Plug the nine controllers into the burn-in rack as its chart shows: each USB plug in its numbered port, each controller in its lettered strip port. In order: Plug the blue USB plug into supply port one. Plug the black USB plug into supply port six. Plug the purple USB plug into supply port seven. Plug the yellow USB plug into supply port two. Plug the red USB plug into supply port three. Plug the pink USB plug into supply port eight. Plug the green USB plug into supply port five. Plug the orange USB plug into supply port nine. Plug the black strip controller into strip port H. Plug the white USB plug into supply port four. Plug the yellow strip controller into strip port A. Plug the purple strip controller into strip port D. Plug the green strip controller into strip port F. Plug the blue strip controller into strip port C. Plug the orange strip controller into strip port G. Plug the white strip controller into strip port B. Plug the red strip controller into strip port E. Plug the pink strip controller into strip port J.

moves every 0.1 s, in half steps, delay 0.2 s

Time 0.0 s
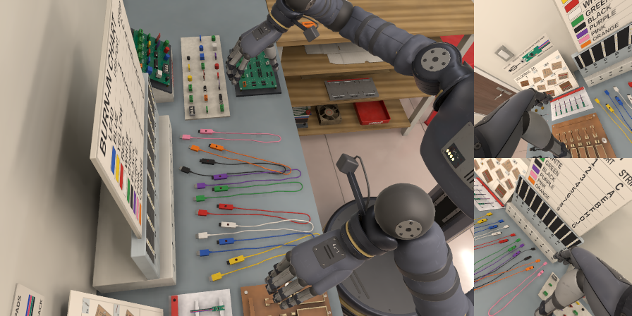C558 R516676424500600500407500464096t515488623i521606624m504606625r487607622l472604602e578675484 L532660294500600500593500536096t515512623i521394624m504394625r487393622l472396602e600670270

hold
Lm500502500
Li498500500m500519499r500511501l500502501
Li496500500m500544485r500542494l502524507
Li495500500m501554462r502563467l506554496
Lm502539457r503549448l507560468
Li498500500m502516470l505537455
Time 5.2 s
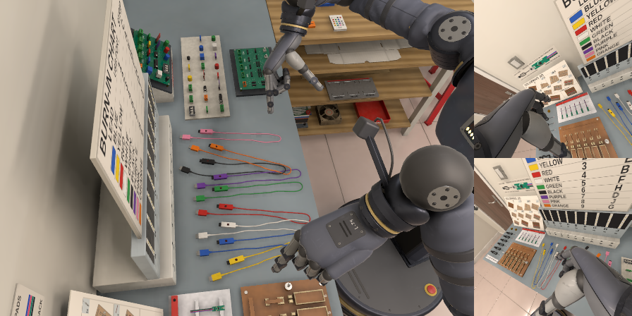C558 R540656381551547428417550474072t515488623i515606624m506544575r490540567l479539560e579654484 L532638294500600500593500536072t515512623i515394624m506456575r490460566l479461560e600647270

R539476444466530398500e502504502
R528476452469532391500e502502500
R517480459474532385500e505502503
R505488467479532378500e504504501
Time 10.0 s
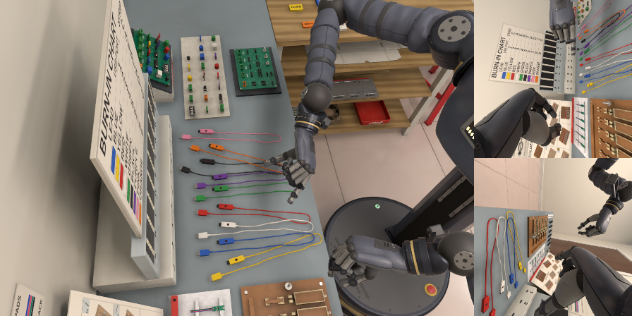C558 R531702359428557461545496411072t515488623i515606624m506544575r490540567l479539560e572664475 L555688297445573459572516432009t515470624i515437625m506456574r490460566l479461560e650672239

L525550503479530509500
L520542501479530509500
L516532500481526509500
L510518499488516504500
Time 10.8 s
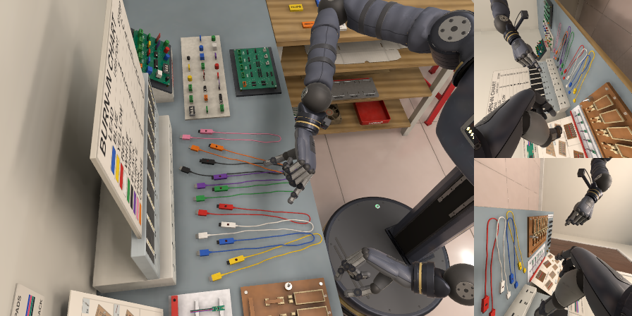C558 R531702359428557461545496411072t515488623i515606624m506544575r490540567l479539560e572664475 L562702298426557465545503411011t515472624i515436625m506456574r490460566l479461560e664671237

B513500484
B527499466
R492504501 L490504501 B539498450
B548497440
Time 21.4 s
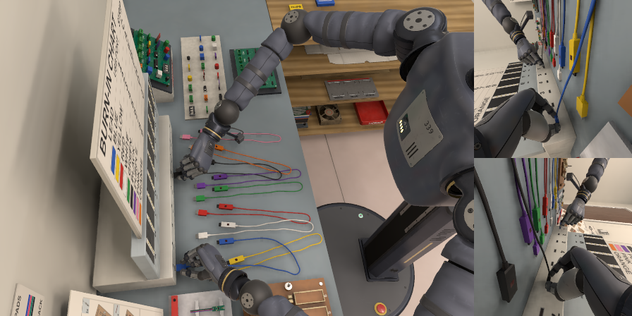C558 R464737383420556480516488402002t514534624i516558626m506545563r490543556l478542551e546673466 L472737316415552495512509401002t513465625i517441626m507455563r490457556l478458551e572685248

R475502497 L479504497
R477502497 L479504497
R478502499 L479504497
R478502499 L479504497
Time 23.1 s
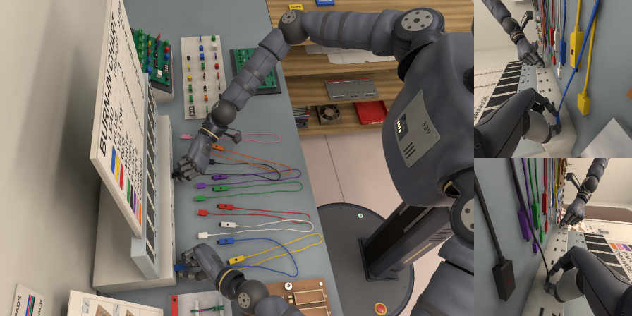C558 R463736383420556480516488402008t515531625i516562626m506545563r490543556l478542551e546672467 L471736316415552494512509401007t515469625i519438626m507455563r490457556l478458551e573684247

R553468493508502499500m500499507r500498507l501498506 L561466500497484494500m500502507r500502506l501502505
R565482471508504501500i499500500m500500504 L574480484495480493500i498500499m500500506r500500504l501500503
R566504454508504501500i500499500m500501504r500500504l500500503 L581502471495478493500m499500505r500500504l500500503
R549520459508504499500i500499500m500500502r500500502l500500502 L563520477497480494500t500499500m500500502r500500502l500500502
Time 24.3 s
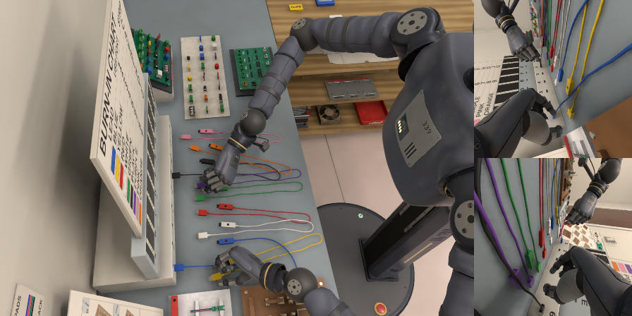C558 R482735375419558487513496401012t515528625i515566625m507544574r490541566l478539559e555682470 L494735311422557475534504406011t515471625i516434625m507457574r490460566l478460559e592689243

R500514502 L501520506
R502528502500500502500 L501536508498504498500
R502530500 L501540508
R500524502 L499534508500502500500
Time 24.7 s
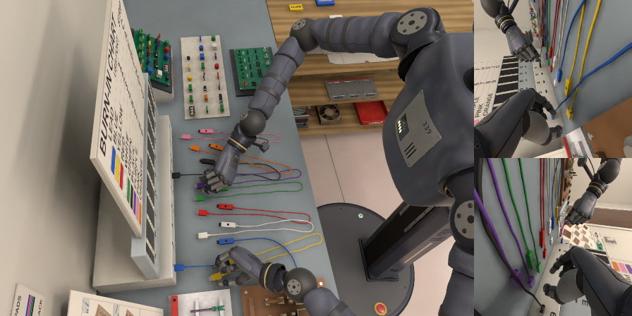C558 R482737375419558487513496401012t515528625i515566625m507544574r490541566l478539559e556684469 L494738312422558475533504406011t515471625i516434625m507457574r490460566l479460560e592691244

R498514516 L501530506
R498508527 L502526500
R497520523 L502516500t502501500
R497534508 Li500500501
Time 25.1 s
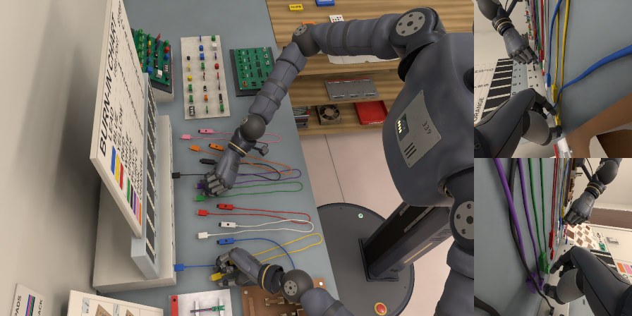C558 R482742378419557487513496401012t515528625i515566625m507544574r490541566l478539559e557686470 L494745313421557476532504405011t512471625i515434625m507457574r490460566l479460560e593695247

R498528498 Lt504501500
Li500500501
Lt505500500
Rt504501500
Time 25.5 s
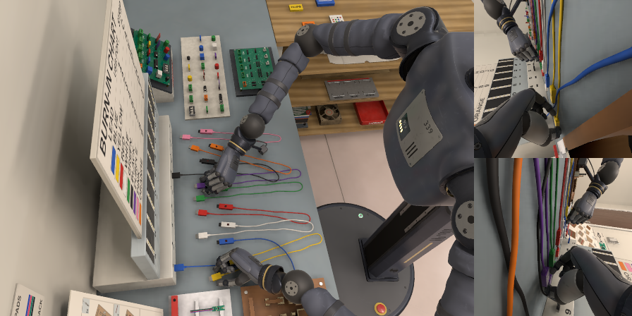C558 R482745379418556487513496401012t512528625i515565625m507544574r490541566l478539559e558688469 L494745313421556476532504405011t512472624i515435625m507457574r490460566l479460560e593696247

Rt503506500i500497501 Lt504495500i501505500
Ri501496500 Lt503494500i501506500
Rt503507500i501495500 L500516498i501506500
Rt502507500i501493500 Lt502494500i501508500
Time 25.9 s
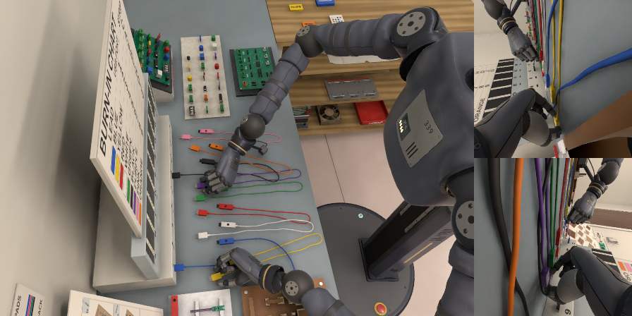C558 R482745379418556487513496401008t513530625i515563626m507544574r490541566l478539559e559688469 L494745313421556476531504405008t513470625i515436626m507457574r490460566l479460560e593696247

Rt502507500 Lt502494500i501509499
Ri501491499 Lt502494500i502511499
Rt503512497i502487496m500500499 Lt502493498i502513497m500500499
Rt504521493i504478492m500500497r500500497l500500497 Lt503483495i504522493m500500497r500500497l500500498
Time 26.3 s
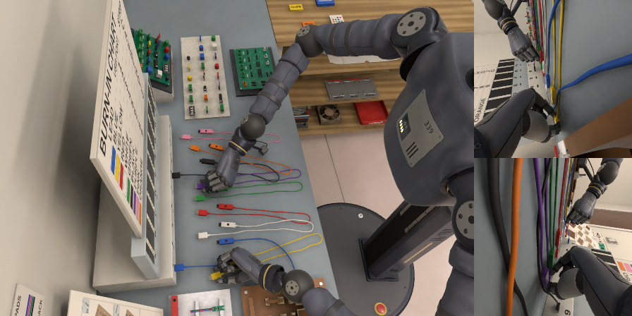C558 R482745378418556486514495401004t513534626i515561627m507544574r490541566l478539559e559688469 L494745313421556476531504405003t513466625i515439628m507457574r490460566l479460560e593696247

R495510505t505528489i506471488l501500497 L499512494t504474490i505531488
R495484505502504498500m500500497r500500497 L499492494499502496500t504473490i506532487m500500497r500500497l501500497
R493454511500504498500m500500497r500500497l501501498 L497466496500504498500t504475490m500500497r500500497e482464474
R484434532494504501500t504523491i505475490m500500497l501501498 L487442510502508502500t505474490m500500497r500500497l501500498
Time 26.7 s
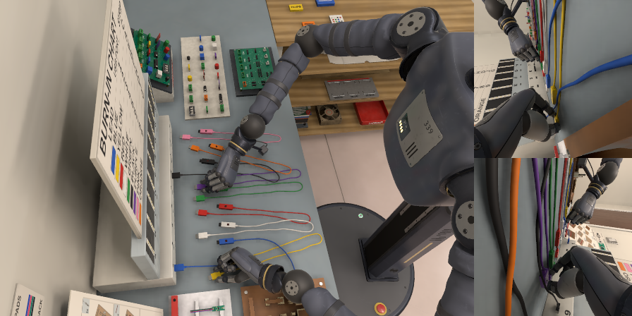C558 R482743379419557488512495401001t513536625i515560627m507544570r490540562l479539556e558687470 L494743313421557477530504405001t513465625i516441627m507457571r490460563l479460557e593695246

R473442564492506503500t503516495i503482494m500500497r500500497l500500498 L478440529505512503500t504480493i504524491m500500497r500500497l500500498
R457474585492506503500t503515495i503483494m500500497r500500497l500500498 L459460554505512503500t504486496i503518494m500500497r500500497l500500498
R445504584492506503500t503514496i503484495m500500497l500500498 L441486571505512503500m500500497l500500498
R443520552m500500497r500501498l500501498 L434508564505512503500m500500497r500499497l500499498
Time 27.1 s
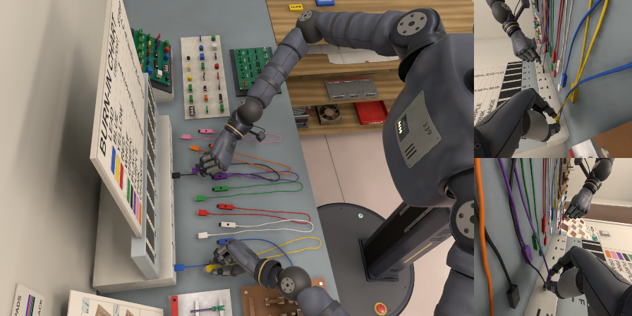C558 R475733393417555488508491401002t514535625i515560627m507544567r490540559l479540553e559678478 L488733322418556485523508403002t513466625i516442627m507457567r490460560l479460554e584689245

R452522515498502500500t502515495m500500497l500501498 L438520545505512503500t503483495i503519494m500500497l500499498
R471510496r499501498 L450520519504508501500t503480494i503521493m500499498l500499498
R491504495m500501498r499501499l500501499 L462514501t503478492i503523491r499499499
L479506497t504475491i502524490m500499499l500499499
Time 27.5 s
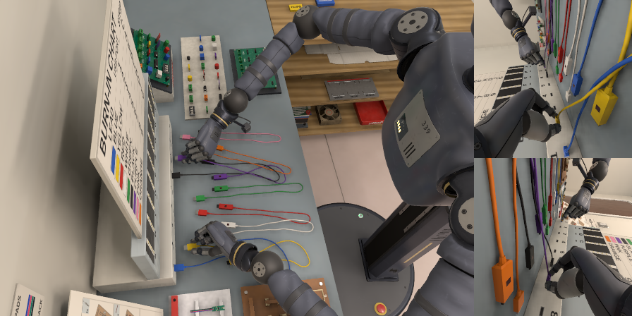C558 R466737397417554488507489401002t514535625i516560627m507544564r490541557l479541551e556677476 L476736330417555492516511402003t513467625i518443627m507456564r490459557l479459552e572692254

Rr500502499 L492502501t505482494i501517494m500499499r500499499
Lt505484496i502516495r500498499
Lt505483495
L500500498
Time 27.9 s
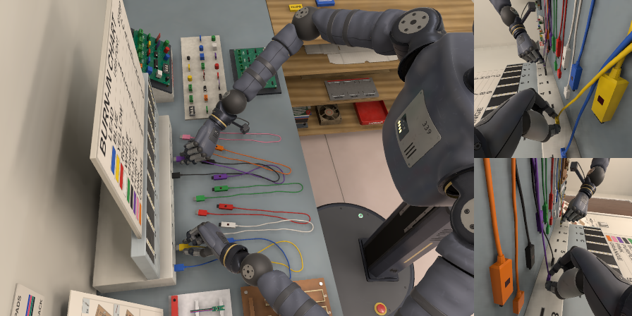C558 R466737397417554488507489401003t514535625i516560627m507545562r490543556l478542551e556677475 L473737330417555493516511402004t513467625i516442627m507455563r490457556l478458551e570691255

R500500500 Lt503483495
hold
hold
R496500501496494503500t503515496i502485495 L498498500502504500500
R494500503493490505500t503514496 L498496500502506500500t502485495i502515495
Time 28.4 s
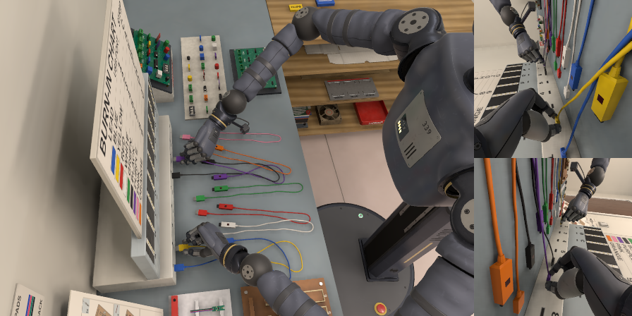C558 R466737397417554488507489401003t514535625i516560627m507545562r490543556l478542551e556677475 L473737330417555493515511402004t514467626i516442627m507455562r490457556l478458551e570691255

R494502503t503513496i501486496 L498498500502504498500t502485496
R494502501498498502500i501487496 Li502514496
R492500499m500500501 L496500501
R494500499t502512497 L494500499m500500501
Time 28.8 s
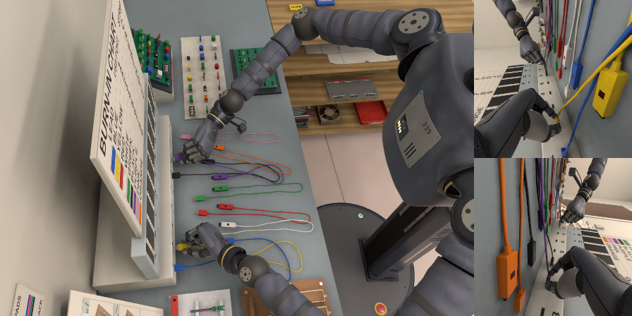C558 R465737397416551483512486402003t514535625i515560627m507545562r490543556l478542551e555677475 L472737330417556496513512402004t513467625i516442627m507455562r490457556l478458551e568689254

Rt501514496i502485495 L492500499i502513496r500500501
R494502501t501515495i503483494 L492502499
Rt501517494i503482494 Lt503486496l500500501
Rt500519494i503481494 L494500499t503484495i502512496
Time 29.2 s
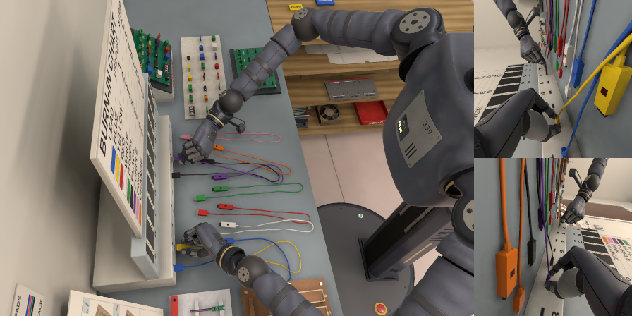C558 R464737397416551482512486402003t515535625i515560627m507545563r490543556l478542551e554677474 L471737330417556496513512402004t513468626i516444627m507455563r490457557l478458551e567688254

Rt501520493i504479492m500500499 Lt503481495i502513496r500500499
Ri504478492 Lt502479494i502514496l500500499
Lt503478493i503515495m500500499
Lt503476493i503517494
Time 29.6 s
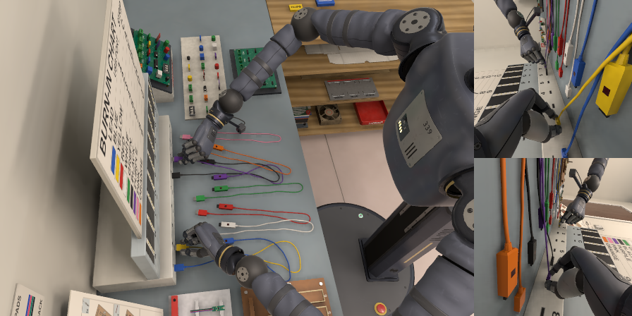C558 R464737397416551483512486402002t515536625i517560627m507545563r490543556l478542551e554677474 L471737330417556496513512402005t513469626i516445626m507455563r490457556l478458552e567688254

Lt503476492i503519493
R500500500
R504500501 Li503521492
R506500501
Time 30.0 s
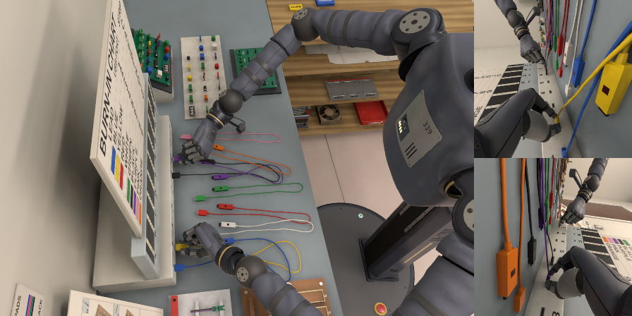C558 R464737397416551483512486402002t515536625i517560627m507545562r490543556l478542551e555677474 L471737330417556496513512402003t513467625i516443627m507455563r490457556l478458551e567688254

R508500501t502515495i501483494
R506500499t502511497i500487496
R504502499i501487496m500499501r500500501
Rt503512497r500499501l500500501
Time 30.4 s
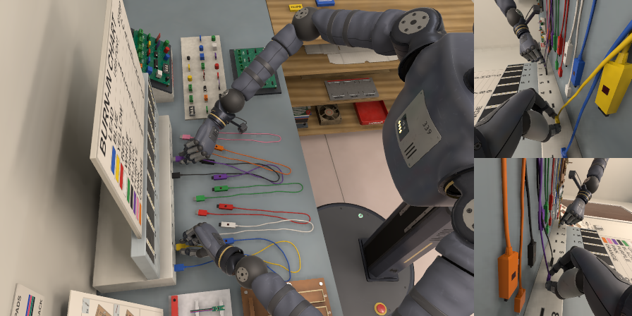C558 R466737397416551483512486402003t513535625i515560627m507545562r490543556l478542551e556677475 L471737330417556496513512402003t513467625i516443627m507455563r490457556l478458551e567688254

R500500502m500500502
hold
hold
hold
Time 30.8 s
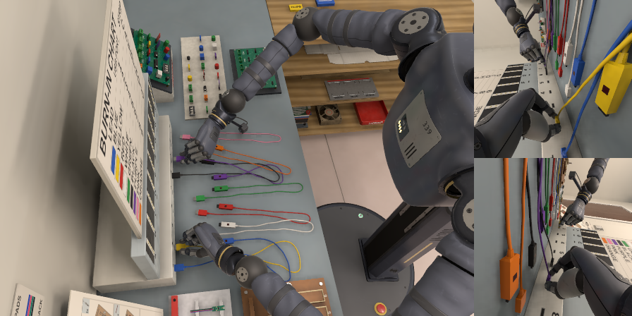C558 R466737398416551483512486402003t514534625i515560627m507545564r490542557l478542552e556677475 L471737330417556496513512402003t513467625i516443627m507455563r490457556l478458551e567688254

L496500501498500500500t504472489i505526489
Lt504471488i505528488
L494500499498500500500t504471489
L490500499
L488500498
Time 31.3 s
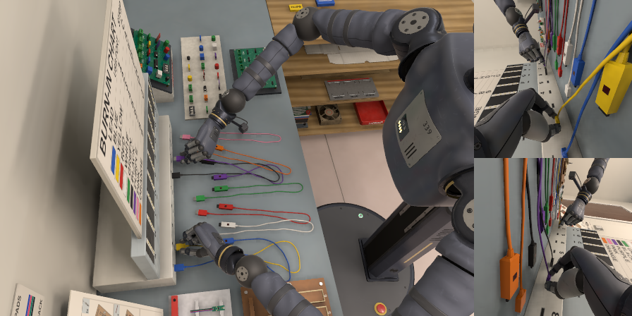C558 R466737398416551483512486402003t514534625i515560627m507545564r490542557l478542552e556677475 L471737330417556495513511401003t513466625i516443627m507455563r490457556l478458551e567688254

L486502498
L483502496
L481502497
L479502495
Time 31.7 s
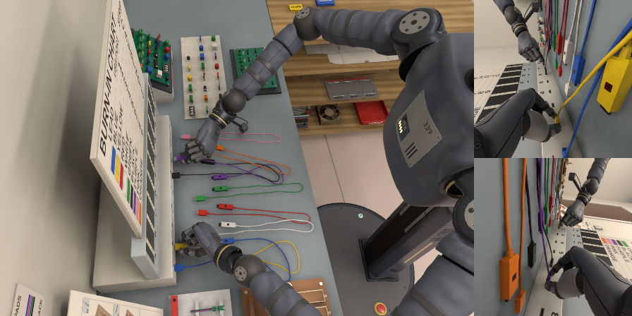C558 R467737398416551483512486402003t514534625i515560627m507545564r490542557l478542552e556677475 L470737330417556495513511401003t514467625i516443627m507455563r490457556l478458551e566687255

L481502497
Rt501512496 L481500497
L479502497
L479502495
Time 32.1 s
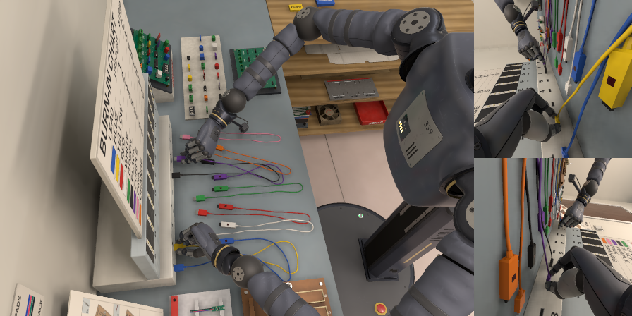C558 R467736397416551483512486402003t514534625i515560627m507545564r490542557l478542552e556677475 L469737330417556496513511401003t514467625i516443627m507455563r490457556l478458551e564687255

L479502497
L481502497
hold
hold
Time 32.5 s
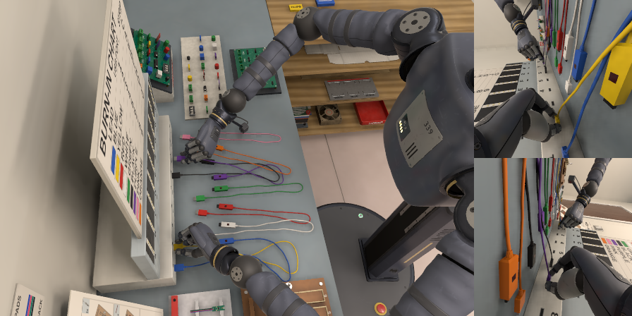C558 R467736398416551483512486402003t514534625i515560627m507545564r490542557l478542552e556677475 L468737330417556496513511401003t514467625i516443627m507455563r490457556l478458551e564686256

R494504499500496502500
R492504499501492504500
R488504500
R488504500
R490504499
